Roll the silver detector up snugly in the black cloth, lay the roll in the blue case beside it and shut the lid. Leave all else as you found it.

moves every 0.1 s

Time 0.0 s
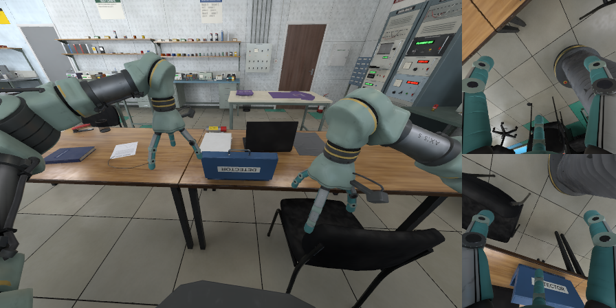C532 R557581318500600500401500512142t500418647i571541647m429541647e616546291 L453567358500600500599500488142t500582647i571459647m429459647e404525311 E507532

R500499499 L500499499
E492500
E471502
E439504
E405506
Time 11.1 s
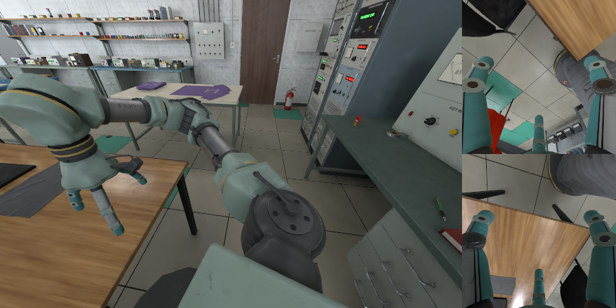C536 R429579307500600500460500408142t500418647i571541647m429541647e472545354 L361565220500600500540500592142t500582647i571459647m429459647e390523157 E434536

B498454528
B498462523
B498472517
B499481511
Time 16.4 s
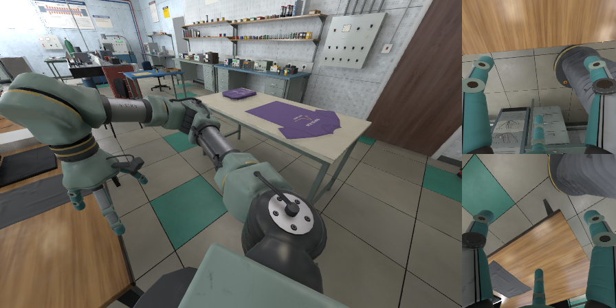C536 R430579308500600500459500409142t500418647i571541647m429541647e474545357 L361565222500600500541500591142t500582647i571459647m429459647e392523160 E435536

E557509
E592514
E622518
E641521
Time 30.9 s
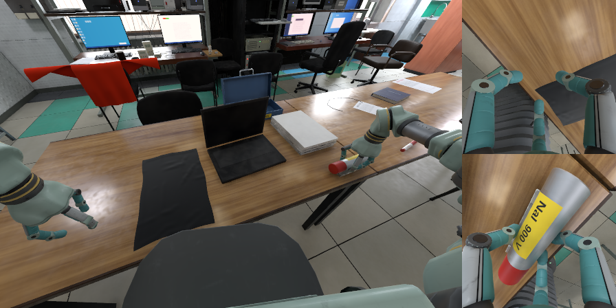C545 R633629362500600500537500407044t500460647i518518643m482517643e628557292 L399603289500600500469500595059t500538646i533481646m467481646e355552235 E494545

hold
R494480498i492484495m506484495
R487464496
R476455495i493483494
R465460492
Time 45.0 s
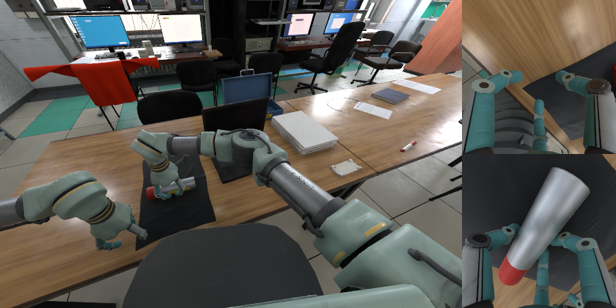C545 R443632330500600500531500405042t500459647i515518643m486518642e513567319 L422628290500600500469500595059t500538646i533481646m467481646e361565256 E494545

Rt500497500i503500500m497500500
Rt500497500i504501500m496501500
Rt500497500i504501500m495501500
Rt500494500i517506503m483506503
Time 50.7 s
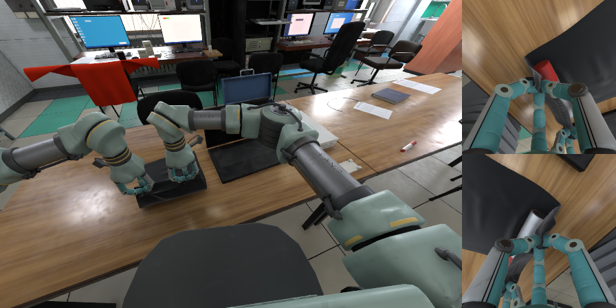C545 R459614334501600499537499407002t500494644i506507643m490506641e528554326 L425614321501600500464501593001t500509643i506496642m492495642e371559277 E494545

R490521527 L490522527
R492523523 L492522522
R493523519 L493522518
R495521516 L495520516m525515479
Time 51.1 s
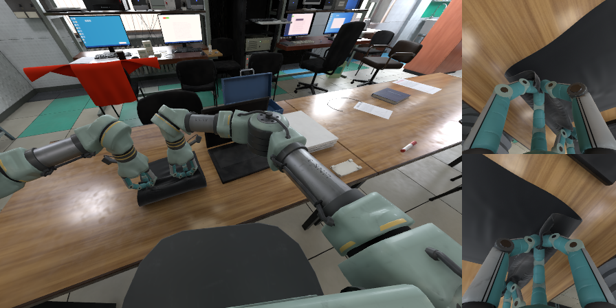C545 R455622345501600499537499407002t500494644i506507643m490506641e522558324 L421622332500600500464500593001t500509643i506496642m492495642e373563280 E494545

R496520512 L497520512i475516478
R498518508 L498518508
R499513506t500517489i479484482m516491490 L498513505t500484490i482512486m519511487
R499506504t500502497i494493495m506497499 L499506504t500497498i496503498m505503498
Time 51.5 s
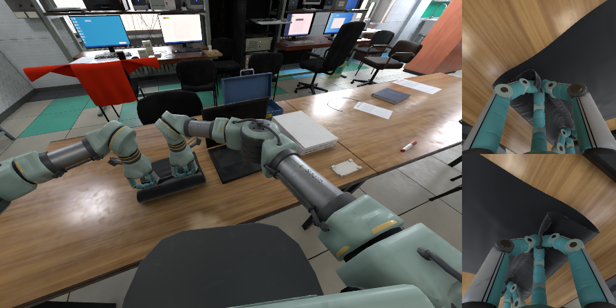C545 R454629349501600500537499407002t500494644i506507644m490506641e518562322 L419629336500600500464500593001t500509644i506496642m492495642e375566281 E494545

R499500504t500482502i515505502m489506505 L499501504t500517502i516492504m486492504
R499495503t500475503i521509503m483510506 L500496503t500521503i521488505m481489505
R502480503t500475502i523511503m480512505 L503480500t500521502i523487504m479487504
R507465502t500495501i507503502m493505503 L508465495t500504501i507496502m487491503
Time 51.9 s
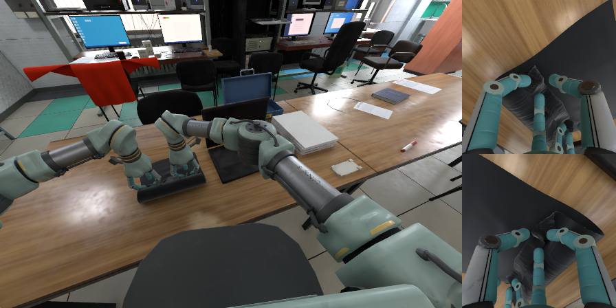C545 R453628351501600500537499407040t500471647i523513646m476513646e517561321 L419628337500600500464500593039t500529646i523486646m477487646e375566282 E494545

R517457498t500496500i505503500m495504500e521478509 L519462487503500502500t500505500i506496500m489492500
R528461493t500490500i509506500m491505499 L531473477506500503500t500505500i505497500m495497500
R541470488t500480500i517511500m484509499 L543489469510500504500m498499500
R551478485t500476500i522513500m479512500 L550499464512500505500
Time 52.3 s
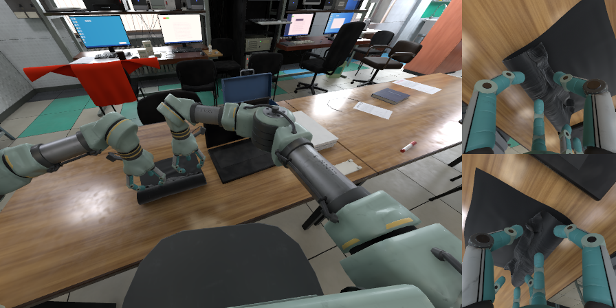C545 R461615350500600500537500407063t500460647i533519647m466519647e528554326 L428618331497600507464493593055t500535646i530482647m468481647e375561283 E494545

R557482482t500474500i524514500m477514500 L553505461513500505500
R558483482t500473500i524514500m476514500 L552507461513500505500
R558483481t500477500i523513500m477513500 L542515465510500503500
R557483481i516509499m484509499 L529523472506500502500
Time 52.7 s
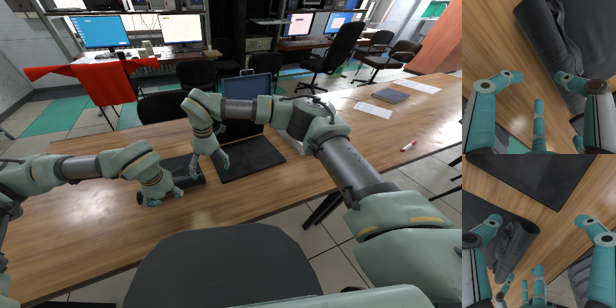C545 R479610345500600501537500407122t500430647i559534648m441534647e550550330 L444620320492597521465477591056t500536646i531482647m468482647e382565291 E494545

R557483481t500492500 L515521482e512511509
R554484482t500495499 Le505504504
R539488487t500497499
R520493493t500499500
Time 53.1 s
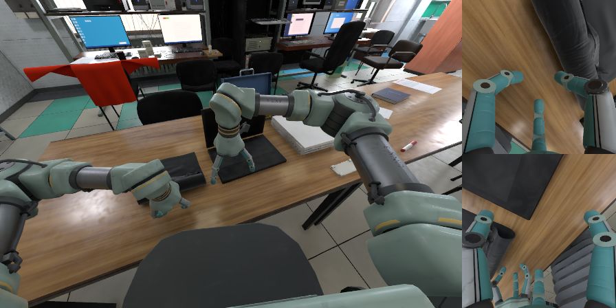C545 R500603338500600500537500407142t500418647i571541647m429541647e570547329 L449626314491597524465474590056t500536646i531482647m468482647e385568293 E494545

hold
Rt500501500
R500500499500500500500 L500499499
hold
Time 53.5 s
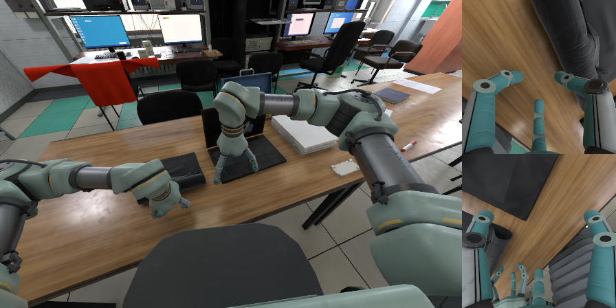C545 R501603338500600500537500407142t500418647i571541647m429541647e571546328 L449626314491597524465474590056t500536646i531482647m468482647e385568293 E494545

hold
L498503507
L494505516
L491501523
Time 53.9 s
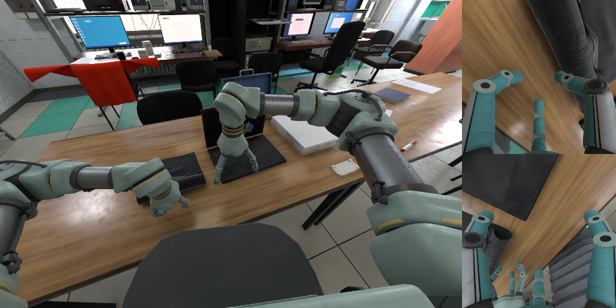C545 R501603338500600500537500407142t500418646i571541647m429541647e571547328 L448627315491597524465474590056t500536646i531482647m468482647e384568292 E494545

L490494525
L490489526
L489489527
L489491529
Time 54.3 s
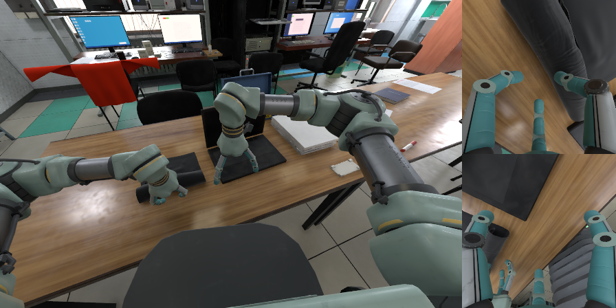C545 R501603338500600500537500407142t500418646i571541647m429541647e571547328 L444625326491597524465474590056t500535646i531482647m468482647e383566291 E494545

L489494530
L489498531
L488501530
L489504530
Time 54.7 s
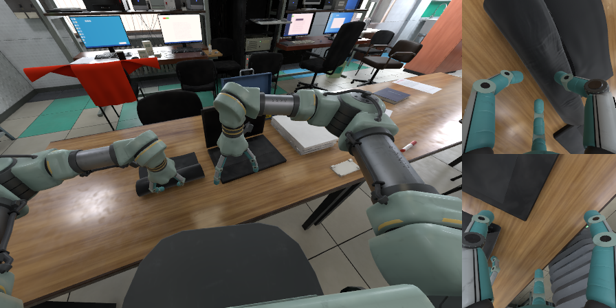C545 R501603338500600500537500407142t500418646i571541647m429541647e571547328 L440624336491597524465475590056t500536646i531482647m468482647e383565291 E494545

L489505528
L491500525i500501500
L492493522
L493489520m500502499
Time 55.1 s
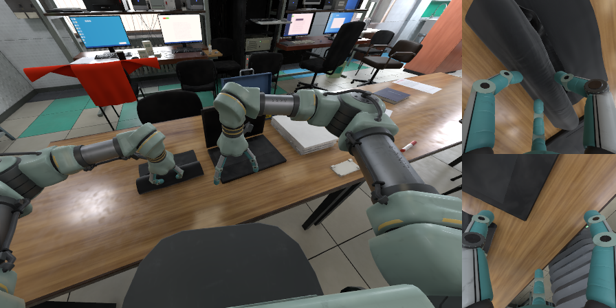C545 R501603338500600500537500407142t500418646i571541647m429541647e571547328 L436625347491597524465475590057t500536646i532481647m469481647e384565292 E494545

L492488520
L492490521i499502499
L491491523i499502500
L491494524
